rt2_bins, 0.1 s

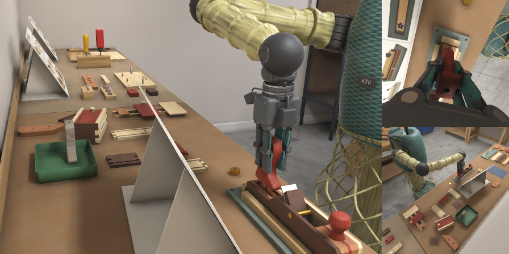R 708 128 978, 0 1 -100, -98 19 0, 24. Base. Camera 1277 674 1324, -52 -79 -34, -84 54 3

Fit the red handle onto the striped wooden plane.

0 128 128 126 128 128 128 224 128 128 128
